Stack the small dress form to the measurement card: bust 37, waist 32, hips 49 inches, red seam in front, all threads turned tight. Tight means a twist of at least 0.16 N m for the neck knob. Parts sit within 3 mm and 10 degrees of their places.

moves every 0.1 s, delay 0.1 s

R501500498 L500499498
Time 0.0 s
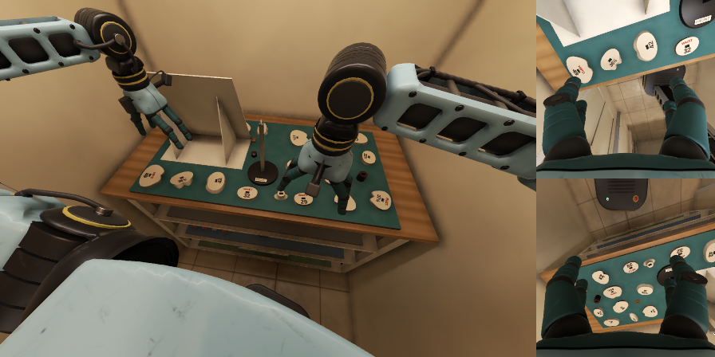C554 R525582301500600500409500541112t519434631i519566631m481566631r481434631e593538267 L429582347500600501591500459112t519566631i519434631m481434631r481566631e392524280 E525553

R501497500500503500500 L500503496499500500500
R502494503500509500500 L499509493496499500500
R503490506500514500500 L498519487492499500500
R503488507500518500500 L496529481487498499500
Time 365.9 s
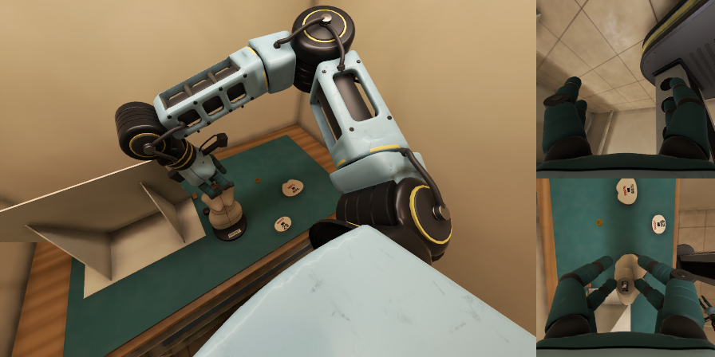C552 R470594322530591529552510415038t519473631i519526631m481522630r481478630e522526336 L475746156539590480507518598112t519566631i519434631m481434631r481566631e452620173 E454550

Rm500506501r500493501
Rm500505501
Rm500504501
hold
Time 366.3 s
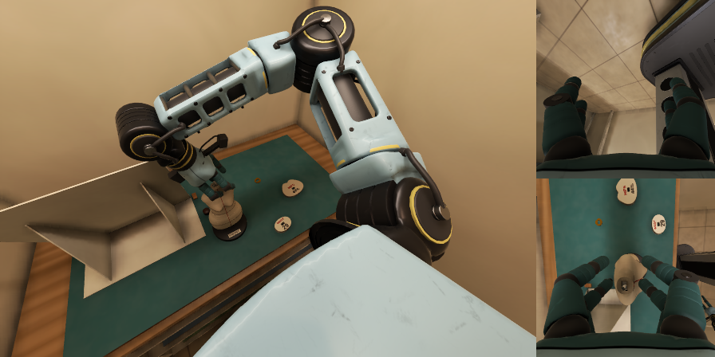C552 R470594322530591529552510415041t519471631i519529631m481528630r481472631e522526336 L475746156539590480507518598112t519566631i519434631m481434631r481566631e452620173 E454550

hold
Rt500498501i500502501m500502501r500497501
Rt500489503i500511503m500511503r500488503
Rt500476503i500524503m500524503r500476503
Rt500472500i500532500m500532500r500468500
Rt500475497i500527497m500527497r500473497
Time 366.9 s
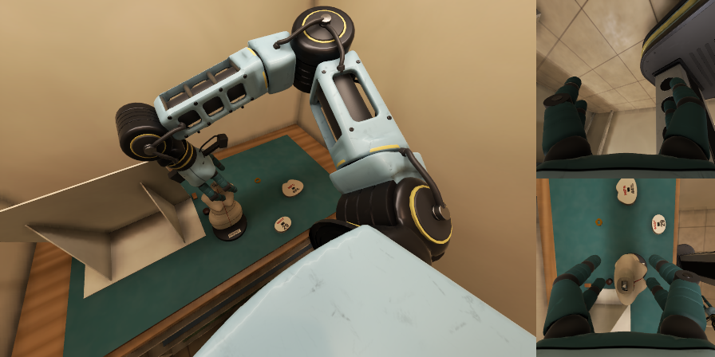C552 R470594322530591529552510415073t519454634i519544634m481544634r481456634e522526336 L475746156539590480507518598112t519566631i519434631m481434631r481566631e452620173 E454550

Rt500485497m500517497r500483497
Ri500508498
hold
hold
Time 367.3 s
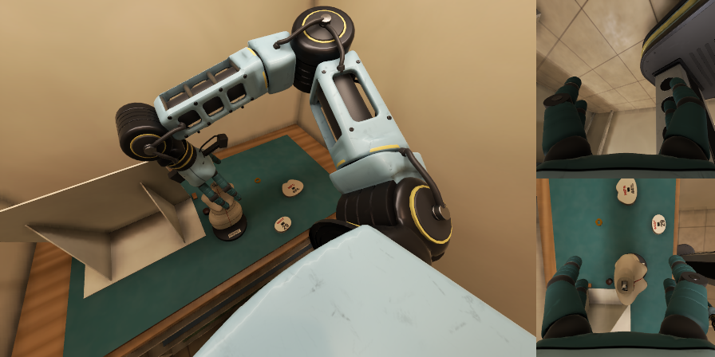C552 R470594322530591529552510415112t519434631i519566631m481566631r481434631e522526336 L475746156539590480507518598112t519566631i519434631m481434631r481566631e452620173 E454550

R497488497
R492476494t500506500i500494500m500494500r500506500
R487462491500501500500t500512500i500488500m500488500r500512500e491482488
R486455489500503500500t500511500i500489500m500488500r500511500e491472481
R496464492500509500500t500511499i500489499m500489499r500511499e498475485
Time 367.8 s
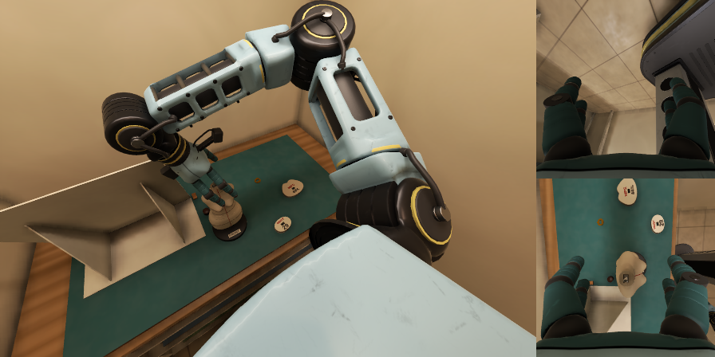C552 R467587321530591529551510415099t519443632i519558632m481558631r481442632e520522333 L475746155539590480507518598112t519566631i519434631m481434631r481566631e452620173 E454550

R510480496499516500500t500511500i500489500m500489500r500511500e507485493
R526499502499521499500t500511495i500489497m500489496r500511497
R536512509498523499500t500512488i500488491m500488490r500512491
R541520513498524499500t500517482i500486485m500484484r500514485
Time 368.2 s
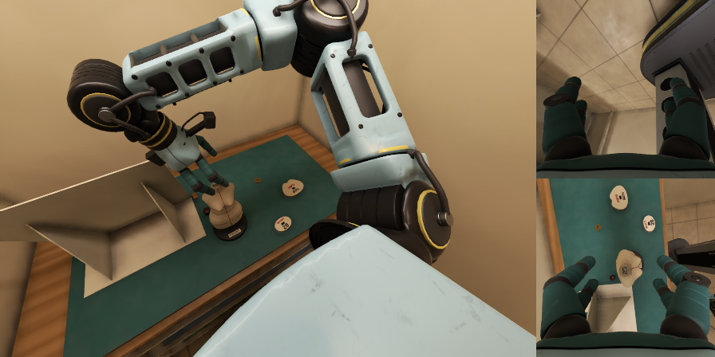C551 R469580320533591524539510409076t519455630i519547631m481547631r481453631e522518332 L475746156539590480507518598112t519566631i519434631m481434631r481566631e452620174 E454550

R541526516498524500500t500514485i500485483m500485484r500515483
R540530519498524500500t500507492i500488487m500488488r500512487
R537532522498524499500t500503496i500495494m500495494r500505494
R535534525499524499500i500497496m500497496r500503496
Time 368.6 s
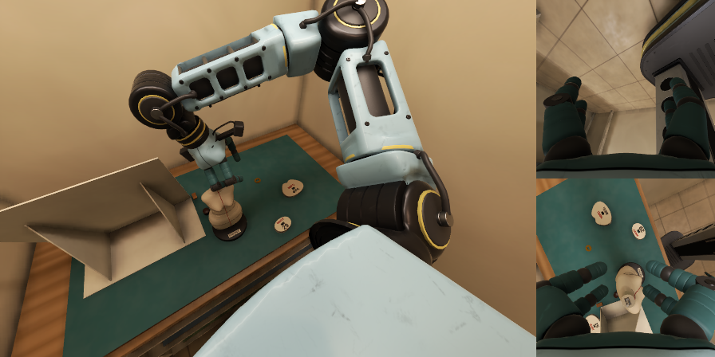C552 R481587324538591512514507401041t519472612i519530614m481529614r481470614e533522337 L475745156538590480507518598112t519566631i519434631m481434631r481566631e451620173 E454550

R531536527499524499500t500502499i500497499m500498499r500503499
R528537530499524500500t500501500i500499499m500499499r500501499
R524538532499524500500
R520539534499524500500
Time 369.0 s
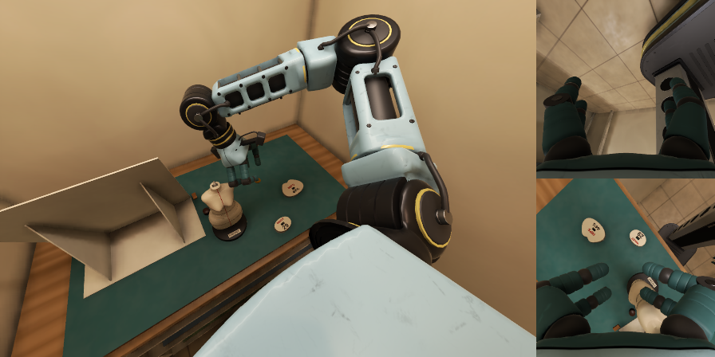C552 R492599333541591500487505401036t519474611i519526611m481526611r481474611e543530340 L475745156539590480507518598112t519566631i519434631m481434631r481566631e451620173 E454550

R516540536499524500500t500499500e514528506
R511541537499524501500e510533507
R508542539499524501500
R504542540500524501500
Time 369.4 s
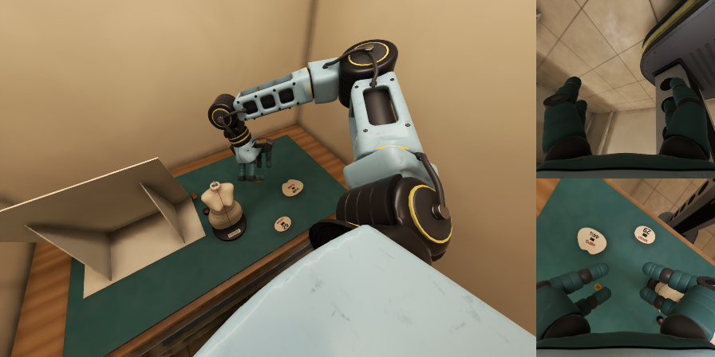C552 R497613345538591485458503409037t519473611i519527611m481526611r481473611e548541343 L475745156538590480507518598112t519566631i519434631m481434631r481566631e451620173 E454550

R500543541500524501500
R495543541500524501500e481527505
R491543540500524502500
R488542536500522502500
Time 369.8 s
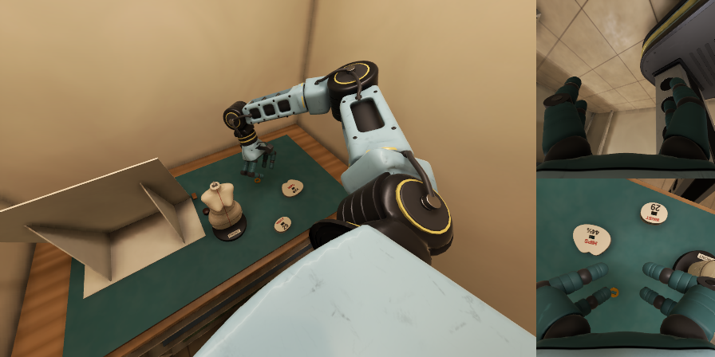C552 R497626357534591475437502422037t519473611i519527611m481526611r481473611e544547344 L475746155538590480507519598112t519566631i519434631m481434631r481566631e452620173 E454550

R488539531501520502500
R489532522501517502500
R492524513501513502500
R494515506501508501500
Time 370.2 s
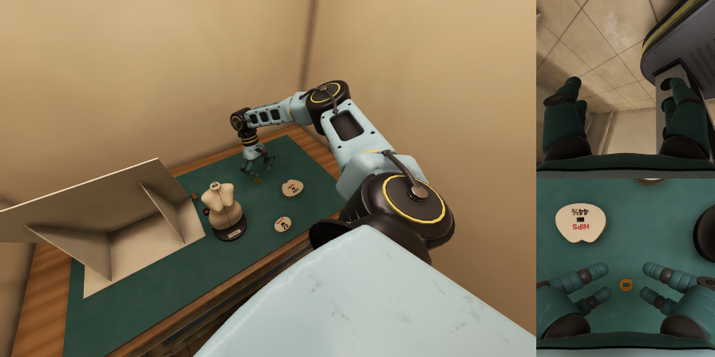C552 R494639367526591467421500439037t519473611i519527611m481526611r481473611e535556344 L475746155538590480507519598112t519566631i519434631m481434631r481566631e452620173 E454550

hold
hold
hold
hold
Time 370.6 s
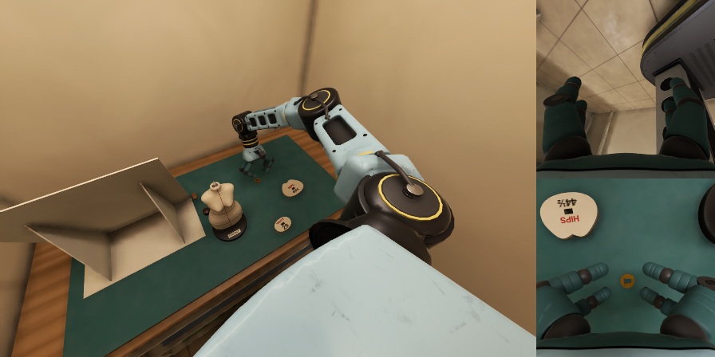C552 R492643369523591466417500445037t519473611i519527611m481526611r481473611e533559344 L475746155538590480507519598112t519566631i519434631m481434631r481566631e452620173 E454550

hold
hold
hold
R500499498
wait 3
R500507498
R499516497
R499525497
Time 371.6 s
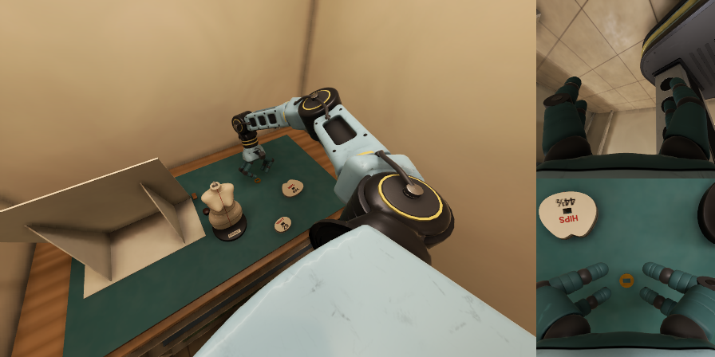C552 R492643369523591466417500445037t519473611i519527611m481526611r481473611e533559344 L475746155538590480507518598112t519566631i519434631m481434631r481566631e452620173 E454550

R499528497
R500526498
R501521498
R501513499
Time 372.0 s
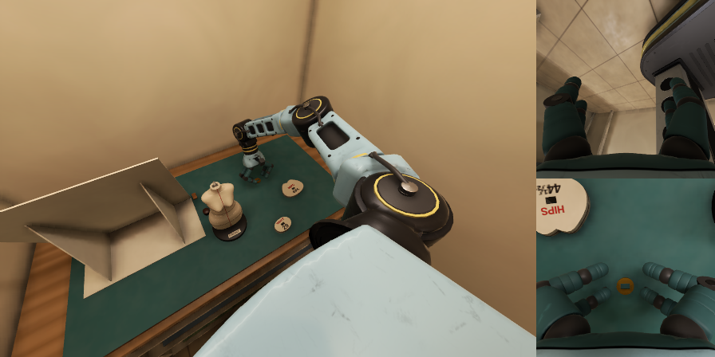C552 R492652368523591466417500445037t519473611i519527611m481526611r481473611e529564343 L475746155538590480507519598112t519566631i519434631m481434631r481566631e452620173 E454550

hold
hold
hold
hold
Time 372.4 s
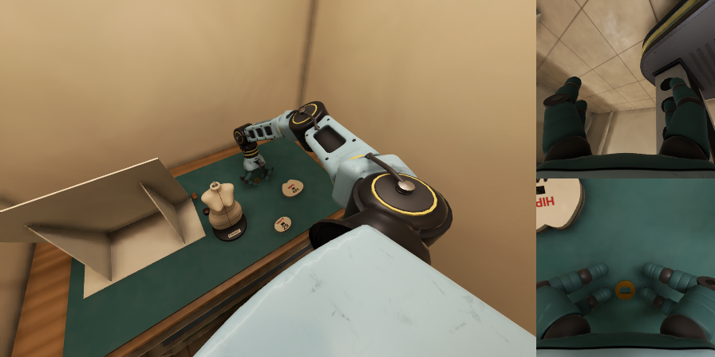C552 R492655368523591466417500445037t519473611i519527611m481526611r481473611e528566342 L475746155538590480507519598112t519566631i519434631m481434631r481566631e452620173 E454550

R500500499
R500501499
R501502499t500503498i500497498m500497498r500503498
R501503499500500501500
R500502499t500503499m500497499r500503499
Rt500505499i500497499m500495499r500504499
R499500499t500505500i500496500m500495500r500505500
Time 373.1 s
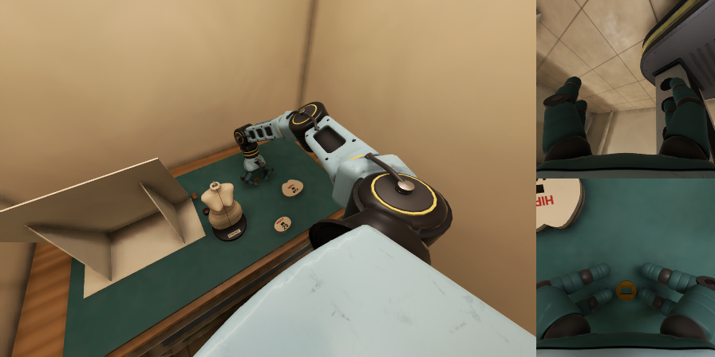C552 R492656369522592466417500445031t519477609i519524609m481523609r481475609e528566343 L475746156538590480507518598112t519566631i519434631m481434631r481566631e452620174 E454550

Rt500505500i500495500m500495500
R500499499500499500500t500505500i500495500m500495500r500505500
Rt500505500i500495500m500495500r500505500
Rt500505500i500495500m500495500r500505500
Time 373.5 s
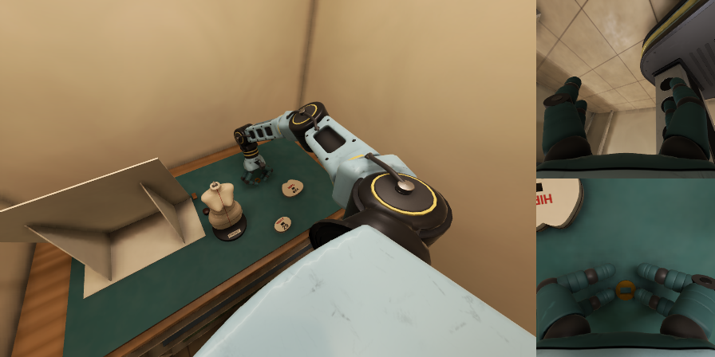C552 R492656369522592466417500445019t519483609i519519609m481517609r481479609e528566342 L475746155538590480507519598112t519566631i519434631m481434631r481566631e452620173 E454550

Rt500505500i500495500m500495500r500505500
Rt500505500i500495500m500495500r500505500
Rt500505500i500495500m500500499r500500499
Rt500505500i500495500m500500499r500500499
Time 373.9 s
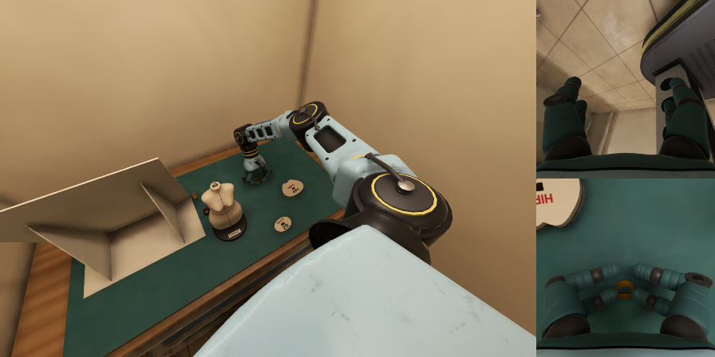C552 R492655369522592467417500444008t519489609i519513609m481515610r481482610e528566342 L475746155538590480507518598112t519566631i519434631m481434631r481566631e452620173 E454550

Rt500505500i500495500
Rt500504500i500495500
Ri500495500
Rt500501499i500499499m500498499r500502499
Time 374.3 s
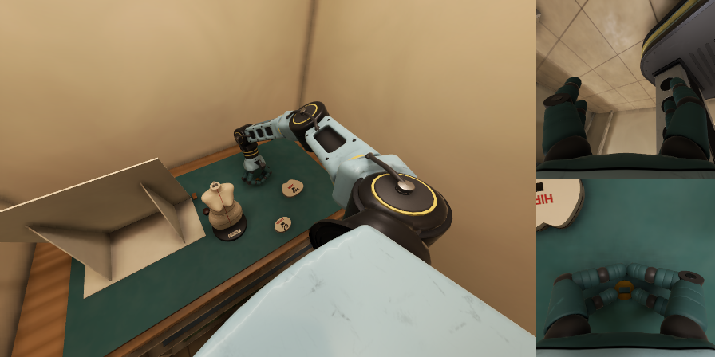C552 R492656369522592466417500444000t519495610i519508610m481515609r481482609e528566342 L475746155538590480507519598112t519566631i519434631m481434631r481566631e452620173 E454550

Ri500499497m500497498r500503498
Rt500502498i500498497m500496498r500504498
R500498499
R500495499
R500491499
R500488499
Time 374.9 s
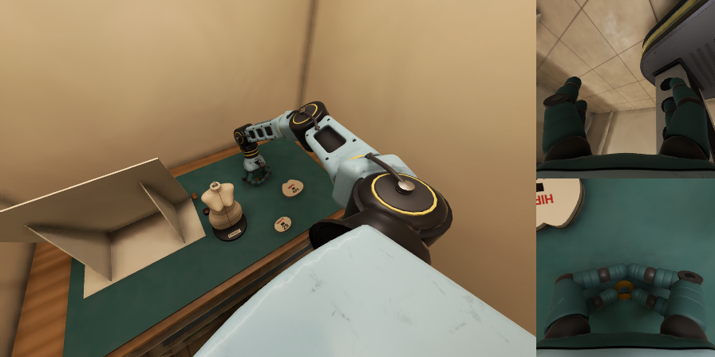C552 R492655368522592466417500444000t519495609i519508609m481515609r481482609e528566342 L475746155538590480507519598112t519566631i519434631m481434631r481566631e452620173 E454550

R501487499
R501486499
hold
hold
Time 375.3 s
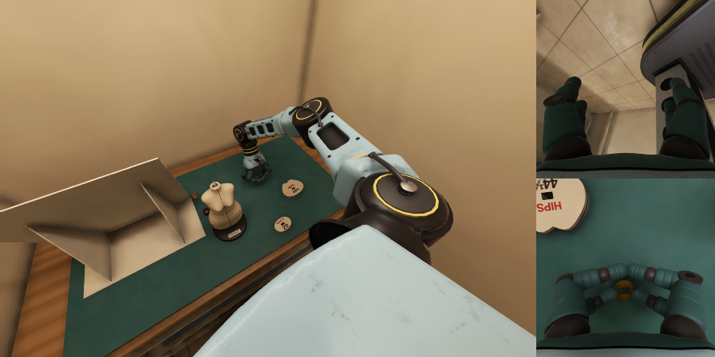C552 R492651369522592467417500444000t519495609i519508609m481515609r481482609e531563343 L475746155538590480507519598112t519566631i519434631m481434631r481566631e452620173 E454550

hold
hold
R500486499
R499472499t500501499i500498499
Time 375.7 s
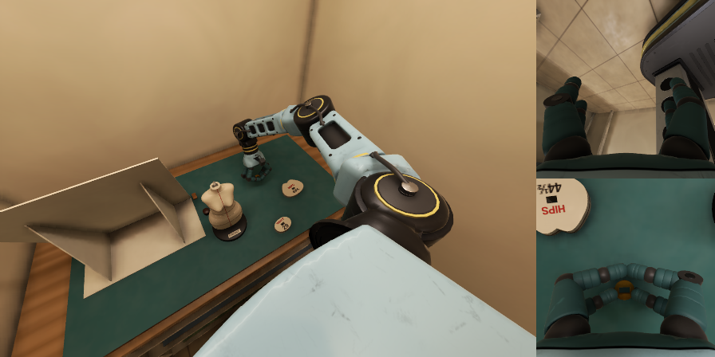C552 R492650368522592466417500444000t519495609i519508609m481515609r481482609e531563343 L475746155538590480507519598112t519566631i519434631m481434631r481566631e452620173 E454550

R497455498
R494445497
R489438496
R484434495
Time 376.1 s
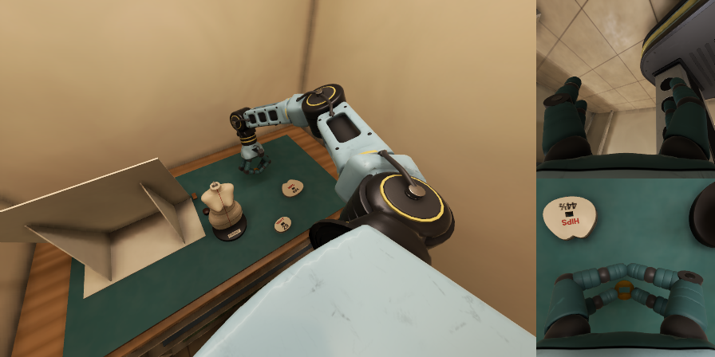C552 R490637368522592467417500444000t519495608i519508609m481515609r481482609e534557344 L475746155538590480507519598112t519566631i519434631m481434631r481566631e452620173 E454550

R478434493499501500500
R474435490
R469438486
R465441481
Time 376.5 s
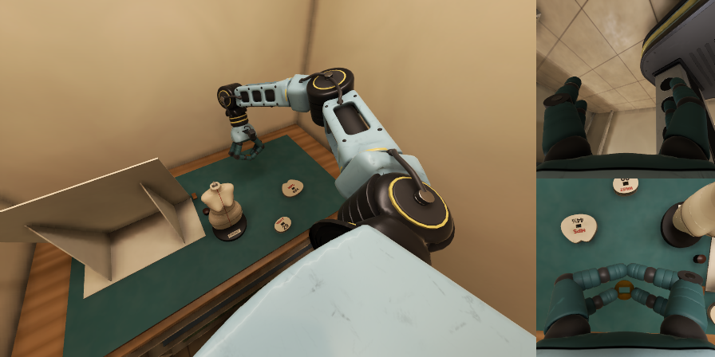C552 R482613366521592467417499445000t519495608i519508609m481515609r481482609e534547344 L475746155538590480507519598112t519566631i519434631m481434631r481566631e452620173 E454550

R462446475
R461450470500501499500e474479493
R462456462t500500499e477479492
R465461455e482480492
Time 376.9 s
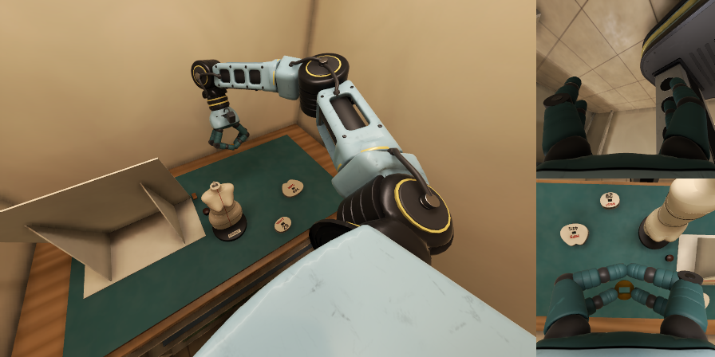C552 R470597357522592467416500445000t519495608i519508609m481515609r481482609e526541342 L475746155539590480507519598112t519566631i519434631m481434631r481566631e452620173 E454550

R472468446500501500500e491482494
R480475439t500501500i500499499 Le499500500
R492482434499502500500
R502489432 L500500499
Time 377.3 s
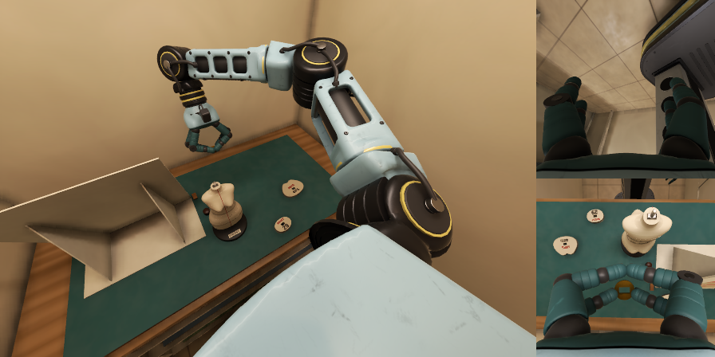C552 R462589342522592467416501446000t519494608i519508609m481515609r481482609e524536340 L475746155539590480507518598112t519566631i519434631m481434631r481566631e453620174 E454550

R511495435
R517500441i500498499
R518505454499501501500
R516508466
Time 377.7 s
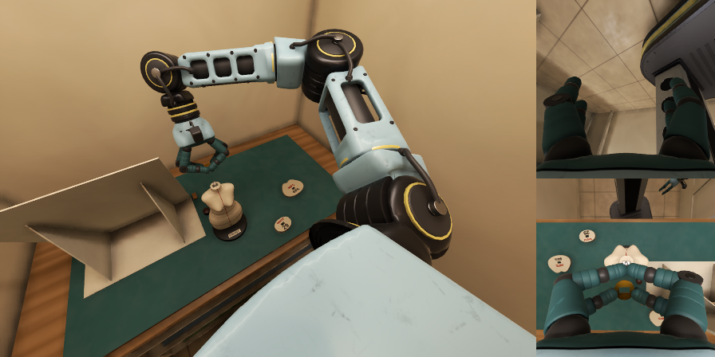C552 R466587320521592467415501447000t519495609i519508609m481515609r481482609e531533341 L475746156538590480507518598112t519566631i519434631m481434631r481566631e452620173 E454550

R511507480
hold
hold
hold
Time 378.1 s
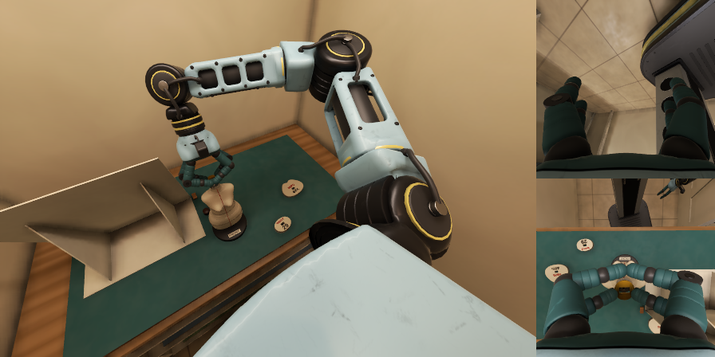C552 R468589315521592466415500448000t519495609i519508609m481515609r481482609e533534341 L475746155539590480507518598112t519566631i519434631m481434631r481566631e452620173 E454550

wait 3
R502500500
hold
Rt500502499i500498499
R501500499
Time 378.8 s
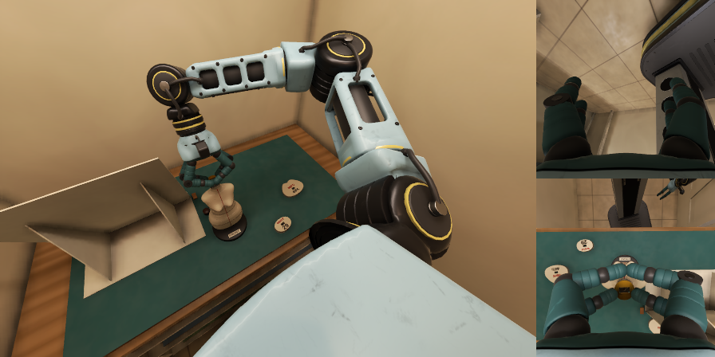C552 R469589315521592466415500448000t519495609i519508609m481515609r481482609e533534341 L475746155539590480507518598112t519566631i519434631m481434631r481566631e452620173 E454550

R501500499
Rt500501499
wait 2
R500501501500501500500
hold
R500502501
R500503500
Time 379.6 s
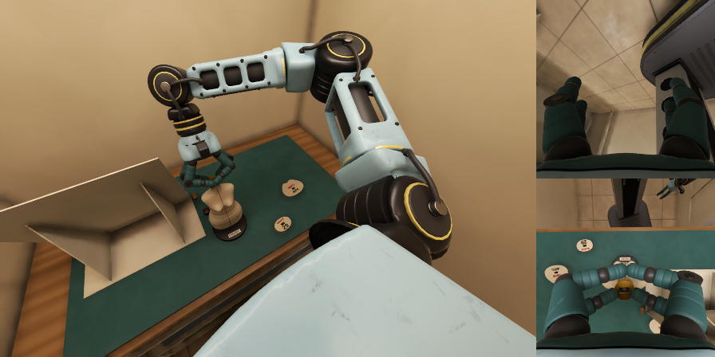C552 R469589316521592466414500448000t519495608i519508609m481515609r481482609e533534341 L475746155539590480507518598112t519566631i519434631m481434631r481566631e452620173 E454550

R501504499
R501505499
R501507499
R501510499
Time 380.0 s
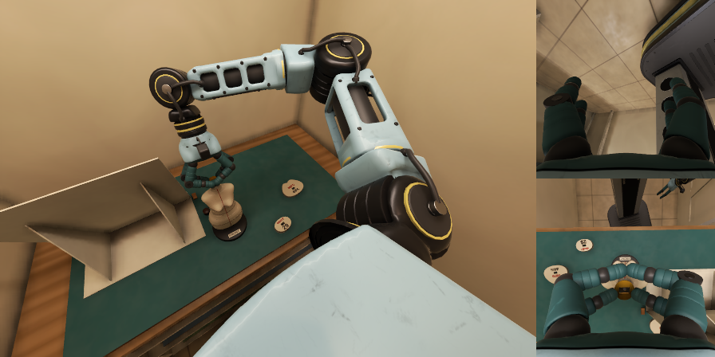C552 R469591316521592466414500448000t519495608i519508609m481515609r481482609e533535342 L475746155539590480507518598112t519566631i519434631m481434631r481566631e452620173 E454550

R500512499
R500511499t500498500i500501499m500497499r500503499
Rt500490502i500508501m500503500r500498500
R501502499t500482502i500516502m500509501r500493501
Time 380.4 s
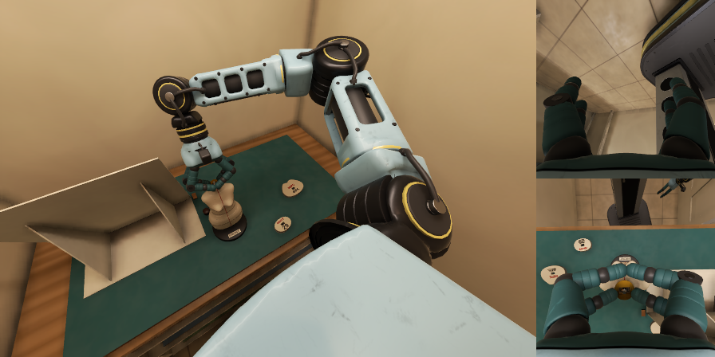C552 R468594316521592465414500448000t519494608i519508609m481515609r481482609e533536342 L475746155539590480507518598112t519566631i519434631m481434631r481566631e452620173 E454550

Rt500482502i500517502m500512501r500492502
Rt500487500m500509501
Rt500494500
Rt500498500r500498500
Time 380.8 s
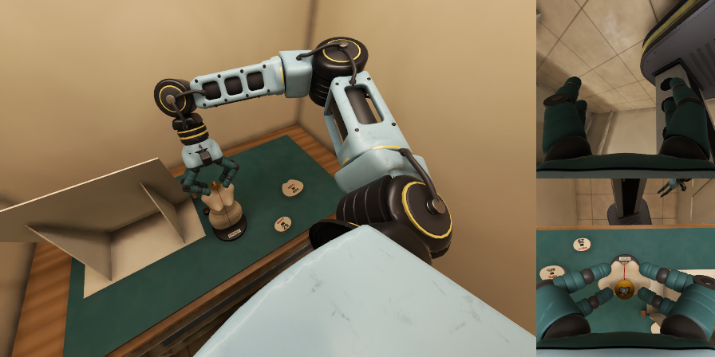C552 R469595316521592466414500448033t519475611i519524611m481524610r481475611e533536342 L475746155539590480507518598112t519566631i519434631m481434631r481566631e452620173 E454550

hold
Rr500499500
Rt500495506i500505506m500505506r500495506
Rt500483516i500517516m500518516r500483516
Rt500471519i500531519m500531519r500469519
